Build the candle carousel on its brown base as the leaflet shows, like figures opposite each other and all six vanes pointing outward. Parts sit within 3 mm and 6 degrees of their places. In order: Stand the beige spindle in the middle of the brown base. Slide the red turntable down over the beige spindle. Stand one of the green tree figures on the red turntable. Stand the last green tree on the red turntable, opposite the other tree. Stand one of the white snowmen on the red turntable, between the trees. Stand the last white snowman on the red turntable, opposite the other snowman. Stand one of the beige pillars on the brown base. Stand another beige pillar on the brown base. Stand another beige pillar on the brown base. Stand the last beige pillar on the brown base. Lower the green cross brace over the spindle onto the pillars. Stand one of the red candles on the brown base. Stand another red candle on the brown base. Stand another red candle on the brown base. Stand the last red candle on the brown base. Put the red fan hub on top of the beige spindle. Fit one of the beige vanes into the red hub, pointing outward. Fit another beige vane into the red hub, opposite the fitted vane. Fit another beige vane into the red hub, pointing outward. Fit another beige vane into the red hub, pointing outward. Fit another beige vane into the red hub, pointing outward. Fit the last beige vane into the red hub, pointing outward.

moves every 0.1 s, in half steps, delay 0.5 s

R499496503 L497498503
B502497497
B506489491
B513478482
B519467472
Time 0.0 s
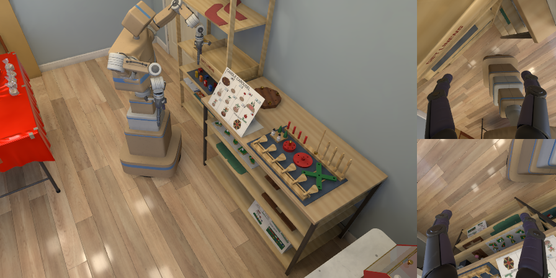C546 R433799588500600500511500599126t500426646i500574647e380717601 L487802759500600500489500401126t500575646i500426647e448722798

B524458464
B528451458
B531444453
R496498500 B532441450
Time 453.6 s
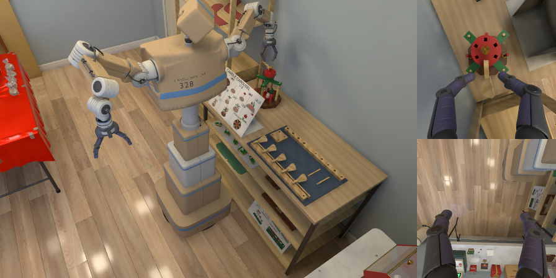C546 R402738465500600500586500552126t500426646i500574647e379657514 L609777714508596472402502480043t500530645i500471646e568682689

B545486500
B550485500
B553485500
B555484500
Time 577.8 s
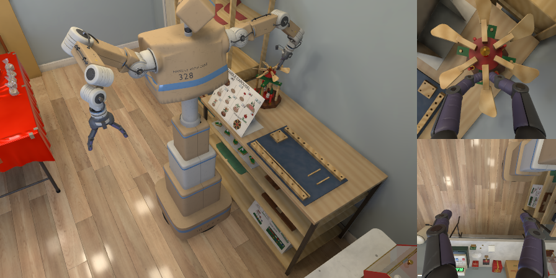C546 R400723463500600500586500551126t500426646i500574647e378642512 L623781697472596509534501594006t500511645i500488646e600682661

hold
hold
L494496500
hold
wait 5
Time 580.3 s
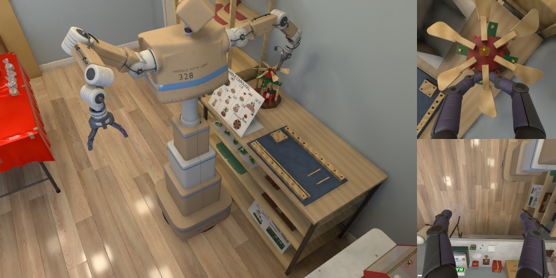C546 R400723463500600500586500551126t500426646i500574647e378642512 L623784697474596506534503594006t500511645i500488646e599682663

L496506502
L496508500t500486494i500525487
L498506500
hold
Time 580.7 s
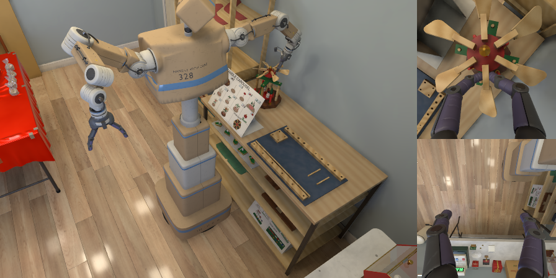C546 R400723463500600500586500551126t500426646i500574647e378642512 L623786697474596506534503594006t500511645i500488646e599684663

hold
hold
hold
Lt500492497i500513495
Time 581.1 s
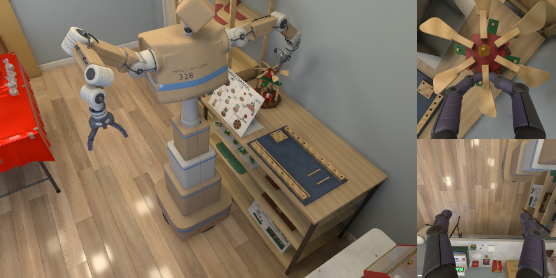C546 R400723463500600500586500551126t500426646i500574647e378642512 L623788697474596506534503594006t500511646i500488646e599686662

Lt500499500i500501500
Lt500502500i500498500
Lt500504500i500496500
Lt500509499i500492499
Lt500509500i500492500
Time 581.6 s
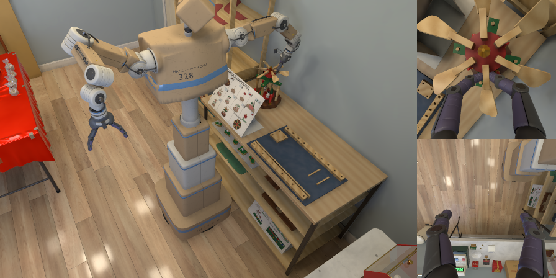C546 R400723463500600500586500551126t500426646i500574647e378642512 L623788697474596506534503594006t500511646i500488646e599686662

Lt500505500i500495500
hold
L498494502
L498490502
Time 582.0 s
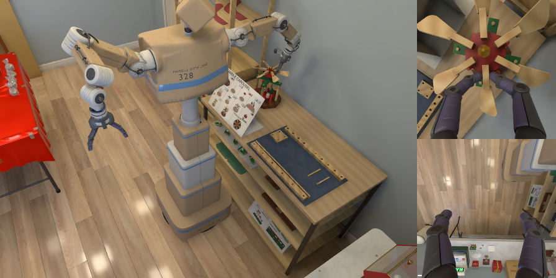C546 R400723463500600500586500551126t500426646i500574647e378642512 L623788697474596506534503594011t500514646i500486647e599686662

L500482500
L504472498
L504462498
L502452496
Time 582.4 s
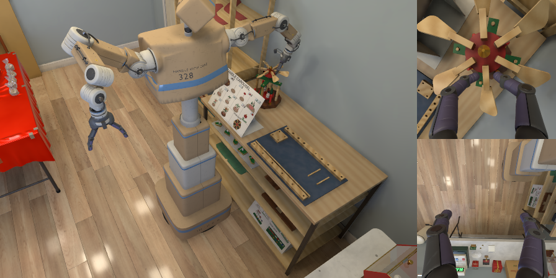C546 R400723463500600500586500551126t500426646i500574647e378642512 L623788697474596506534503594025t500521646i500479646e599686662

L496444490
L488438484
L473438477
L459442469
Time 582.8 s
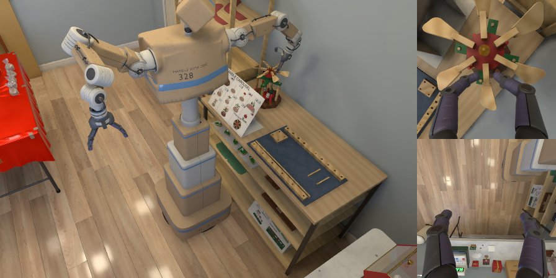C546 R400723463500600500586500551126t500426646i500574647e378642512 L624784697474596506534503594025t500521646i500479646e599684662

L447450461
L439458453
L437466454
L445474455
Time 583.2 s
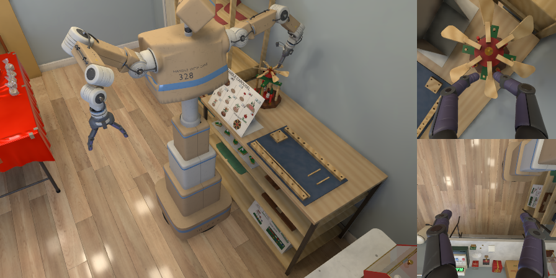C546 R401723463500600500586500551126t500426646i500574647e378642512 L623773694475597506534503594025t500521646i500479646e598675662

L455482467
L471488479
L484492488
L490494494
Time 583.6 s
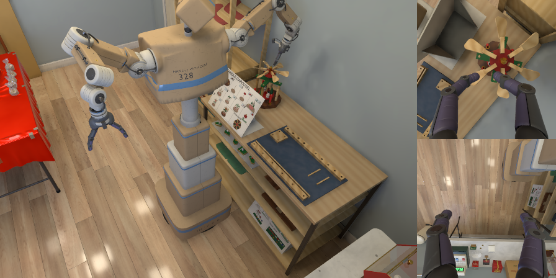C546 R400723463500600500586500551126t500426646i500574647e378642512 L613764685475597507534502594025t500521646i500479646e590659664

hold
hold
hold
hold
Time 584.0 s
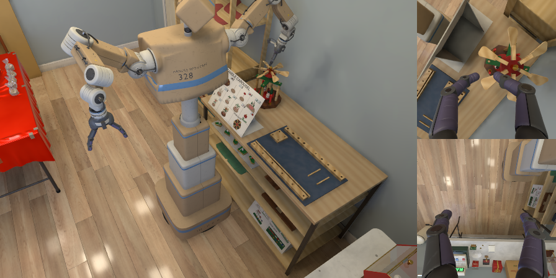C546 R400723463500600500586500551126t500426646i500574647e378642512 L605761679475597506534503594025t500521646i500479646e584651665

hold
hold
hold
hold
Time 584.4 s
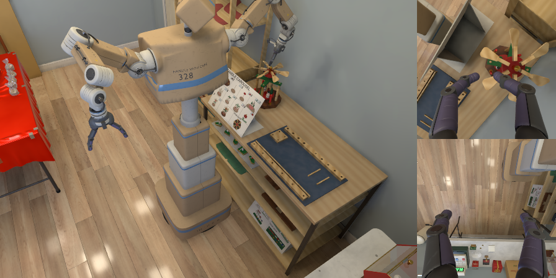C546 R400723463500600500586500551126t500426646i500574647e378642512 L604760679474596506534503594025t500521646i500479646e583651665

hold
hold
hold
hold
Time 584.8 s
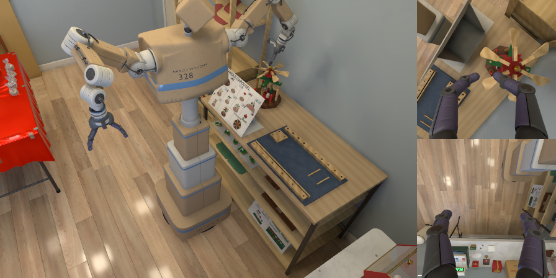C546 R400723463500600500586500551126t500426646i500574647e378642512 L604761679474596506534503594025t500521646i500479646e584651665

hold
hold
hold
hold
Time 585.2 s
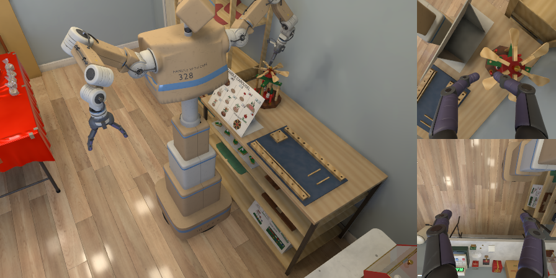C546 R400723463500600500586500551126t500426646i500574647e378642512 L604761679474596506534503594025t500521646i500479646e584651665

done
